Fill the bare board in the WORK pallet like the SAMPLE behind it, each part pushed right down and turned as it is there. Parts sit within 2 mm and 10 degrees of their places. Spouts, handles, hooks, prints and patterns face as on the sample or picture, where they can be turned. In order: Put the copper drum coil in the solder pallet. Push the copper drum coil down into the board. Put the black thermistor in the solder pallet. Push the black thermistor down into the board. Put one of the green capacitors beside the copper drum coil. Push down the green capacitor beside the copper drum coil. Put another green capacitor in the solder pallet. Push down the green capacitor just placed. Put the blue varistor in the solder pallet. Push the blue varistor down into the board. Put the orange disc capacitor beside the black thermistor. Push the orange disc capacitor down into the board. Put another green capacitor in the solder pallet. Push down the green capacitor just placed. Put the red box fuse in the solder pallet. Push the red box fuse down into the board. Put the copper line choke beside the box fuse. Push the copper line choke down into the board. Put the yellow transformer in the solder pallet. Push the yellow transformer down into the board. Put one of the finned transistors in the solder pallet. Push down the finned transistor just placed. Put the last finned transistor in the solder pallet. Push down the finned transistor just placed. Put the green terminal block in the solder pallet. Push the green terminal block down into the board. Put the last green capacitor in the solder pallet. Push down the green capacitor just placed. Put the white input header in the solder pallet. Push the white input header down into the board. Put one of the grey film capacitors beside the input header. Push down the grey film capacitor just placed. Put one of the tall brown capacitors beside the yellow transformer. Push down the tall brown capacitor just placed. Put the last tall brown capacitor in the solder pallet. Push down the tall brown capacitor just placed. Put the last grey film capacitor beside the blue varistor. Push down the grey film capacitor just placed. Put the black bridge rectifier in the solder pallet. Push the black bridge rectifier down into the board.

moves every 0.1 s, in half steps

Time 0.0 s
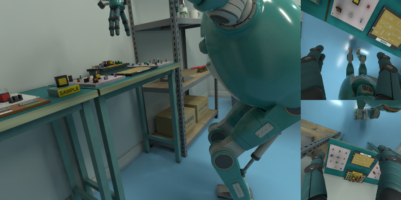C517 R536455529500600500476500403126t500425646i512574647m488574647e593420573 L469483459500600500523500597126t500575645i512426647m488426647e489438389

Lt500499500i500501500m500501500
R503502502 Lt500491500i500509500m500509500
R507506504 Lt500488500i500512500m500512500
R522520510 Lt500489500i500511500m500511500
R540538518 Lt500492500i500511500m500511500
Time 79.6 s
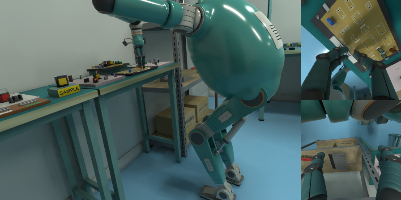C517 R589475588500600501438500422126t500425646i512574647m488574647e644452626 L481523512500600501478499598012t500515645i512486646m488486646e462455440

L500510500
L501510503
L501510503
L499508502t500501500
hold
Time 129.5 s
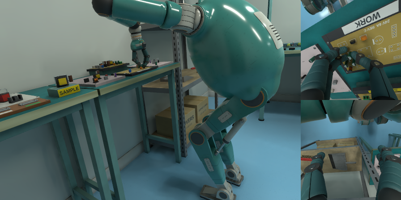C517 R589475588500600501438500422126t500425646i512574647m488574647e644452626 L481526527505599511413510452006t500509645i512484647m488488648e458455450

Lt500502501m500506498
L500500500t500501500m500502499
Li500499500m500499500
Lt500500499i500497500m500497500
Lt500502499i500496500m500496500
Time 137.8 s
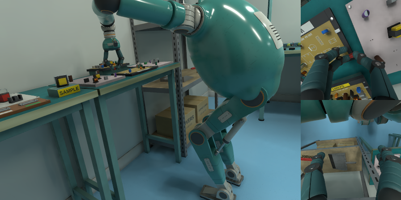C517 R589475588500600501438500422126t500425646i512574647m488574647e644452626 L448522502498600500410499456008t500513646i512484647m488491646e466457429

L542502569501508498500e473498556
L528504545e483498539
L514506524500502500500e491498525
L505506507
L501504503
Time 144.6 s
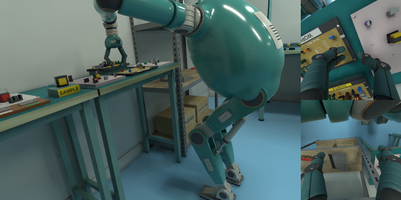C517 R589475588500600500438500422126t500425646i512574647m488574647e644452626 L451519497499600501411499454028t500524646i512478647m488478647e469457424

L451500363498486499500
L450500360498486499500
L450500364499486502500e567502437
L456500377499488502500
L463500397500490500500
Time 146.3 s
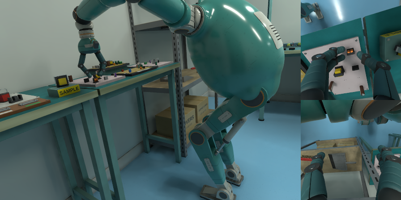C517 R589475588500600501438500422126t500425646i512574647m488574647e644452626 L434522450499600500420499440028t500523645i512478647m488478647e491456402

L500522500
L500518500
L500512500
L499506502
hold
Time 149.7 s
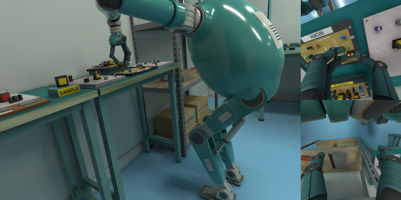C517 R589475588500600501438500422126t500425646i512574647m488574647e644451626 L458517501500600502417502444019t500518646i512478647m488486648e468455426

L526518556
L512522527
L504520509
L502514501
L500506500
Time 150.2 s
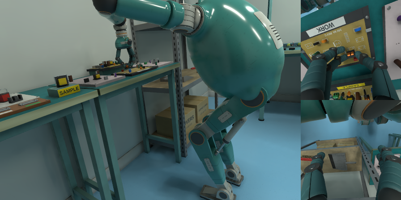C517 R589475588500600501438500422126t500425646i512574647m488574647e644452626 L462522510501600503417502445019t500518646i512478647m488486648e464457433

L500502500
hold
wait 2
L501504498
L499510497
hold
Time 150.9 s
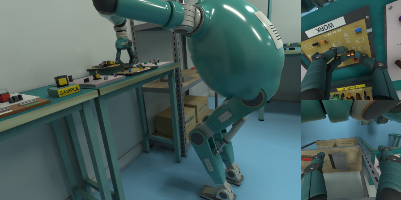C517 R589475588500600501438500422126t500425646i512574647m488574647e644452626 L462523509501600503417502445019t500518646i512478647m488486648e464457433

hold
hold
L500500500499500497500
L500500500500500496500
hold
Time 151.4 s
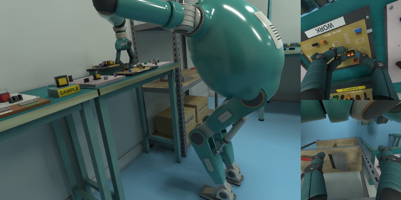C517 R589475588500600501438500422126t500425646i512574647m488574647e644452626 L462524509503600503417504445019t500518646i512478647m488486648e464457433

hold
L500500500498500499500
hold
L500500500500500500500
hold
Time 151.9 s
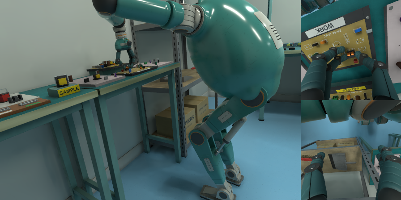C517 R589475588500600501438500422126t500425646i512574647m488574647e644452626 L462524509503600503417504445019t500518646i512478647m488486648e464457433

hold
L500502500
L500506500
L500508500
L500508500
hold
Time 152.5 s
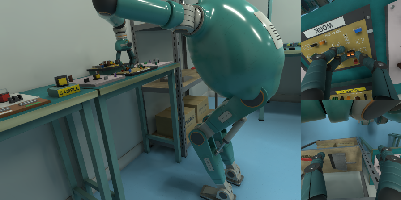C517 R589475588500600501438500422126t500425646i512574647m488574647e644452626 L462525509503600503417504445019t500518646i512478647m488485648e464457433

hold
Lt500499500m500506497
Lm500507497
Lm500509497
Lt500497499m500511496
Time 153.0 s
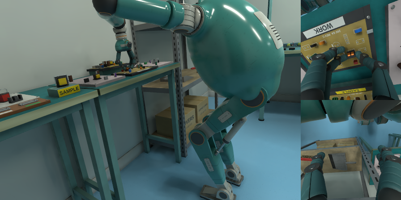C517 R589475588500600501438500422126t500425646i512574647m488574647e644452626 L462525509503600503417504445020t500519646i512478647m488486647e464458433

Lt500496498
Lt500494497
Lt500498500m500502500
L500500500t500499500m500501500
Lt500501501i500499500m500499500
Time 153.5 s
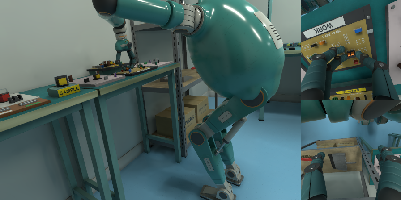C517 R589475588500600501438500422126t500425646i512574647m488574647e644452626 L462525509503600503417504445021t500520646i512478647m488485648e464458433

Lt500502500i500497500m500499499
Lt500504500i500496500m500497499
Lt500505500i500495500m500496500
Li500498500m500492500
Lt500501500i500502500m500494500
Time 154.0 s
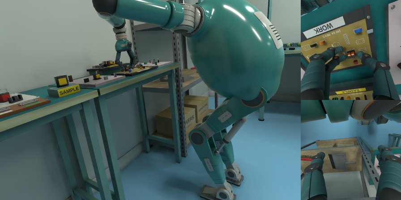C517 R589475588500600501438500422126t500425646i512574647m488574647e644452626 L462525509503600503417504445030t500525646i512474647m488481647e464458433

L500498500t500500499i500504500
L500494500t500499499
L500488500
L502478501
L504468505499500502500
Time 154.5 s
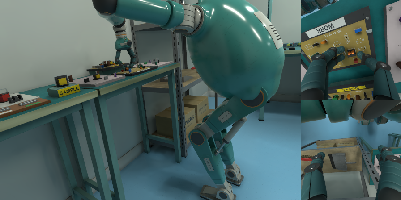C517 R589475588500600501438500422126t500425646i512574647m488574647e644452626 L462522509503600503417504445030t500524645i512477647m488477647e464457433

L511470513498500503500
L519482520495500504500
L518498517495500504500
L512510511
L506512506499500502500
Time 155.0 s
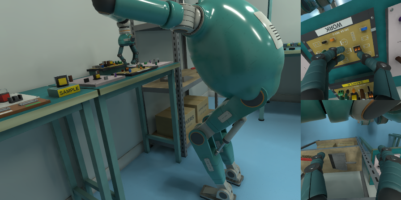C517 R589475588500600501438500422126t500425646i512574647m488574647e644452626 L465519513500600500417500445030t500524645i512477647m488477647e462456438

L502512501
L500512500
L500510500
L500510500
L500512500
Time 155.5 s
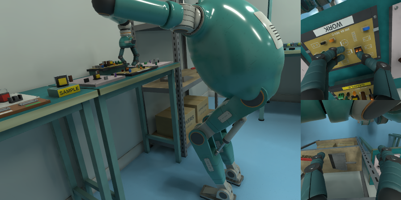C517 R589475588500600501438500422126t500425646i512574647m488574647e644452626 L466521513499600500417499445029t500523645i512477647m488477647e461457439

L500512500
L498510499
Lt500502501
hold
L500510500t500503502
hold
L500508500t500505502i500499500m500499499
L499500497501502498500
L496490495501506498500t500506502
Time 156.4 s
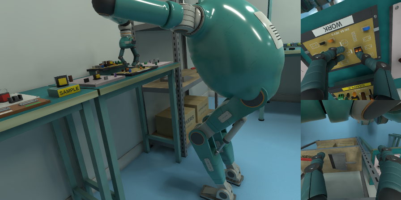C517 R589476588500600500438500422126t500425646i512574647m488574647e644452626 L466522513498600500417499445030t500524645i512477647m488477646e461457439

L482482483501518498500i500499500
L468478466501534498500t500501500
L449486444500558500500t500498499
L431496427500576500500
L423500421500584500500t500498499
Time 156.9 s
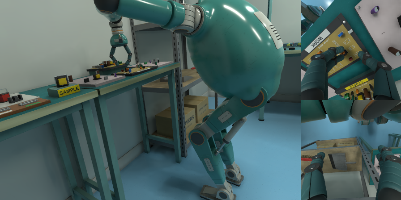C517 R589475588500600500438500422126t500425646i512574647m488574647e644452626 L455518502499600501402499483033t500526646i512476647m488476646e467457428

L423500421500586500500
L425500421499586502500
L426500420499586502500
L430500424499582502500
L433500431499576502500
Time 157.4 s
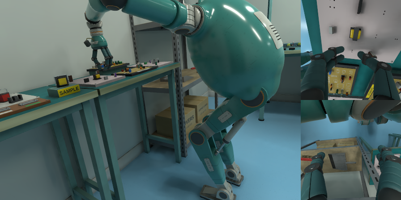C517 R589475588500600501438500422126t500425646i512574647m488574647e644452626 L434518480500600501418499557032t500525645i512476647m488476646e475456417

L450504449499556502500
L473506471499534502500
L488506489499516502500
L497506496
L500504500
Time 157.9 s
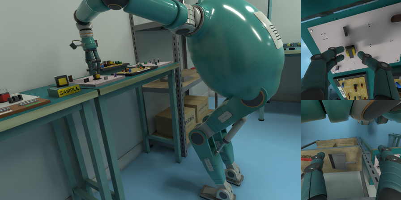C517 R589475588500600501438500422126t500425646i512574647m488574647e644452626 L427520472499600501438499578032t500525645i512476647m488476646e476457415

hold
hold
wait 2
L502508501501500498500
L501516503
L499524502
